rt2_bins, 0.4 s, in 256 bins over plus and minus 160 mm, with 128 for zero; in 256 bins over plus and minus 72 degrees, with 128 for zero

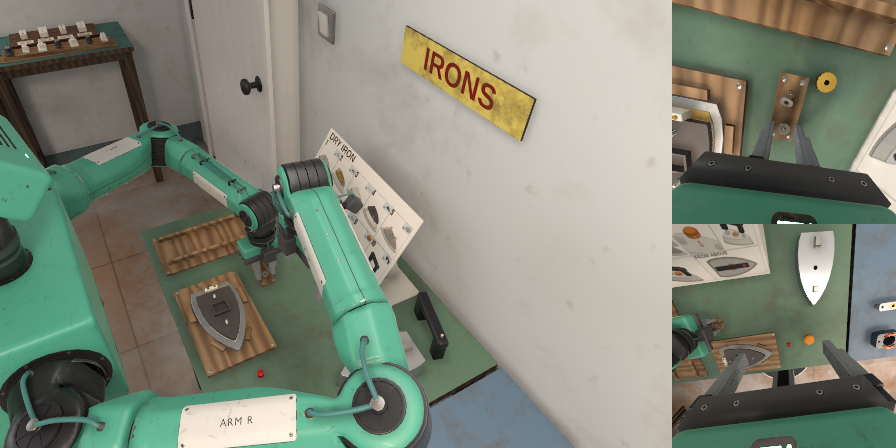R 490 -105 264, 0 0 -100, 0 -100 0, 110. L 508 141 20, 1 2 -100, 100 -1 1, 29. Base. Camera 201 -642 936, 41 62 -67, 85 -52 4

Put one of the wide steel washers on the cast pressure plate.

0 128 128 128 128 128 128 0 128 128 128 128 128 129 226 128 128 128
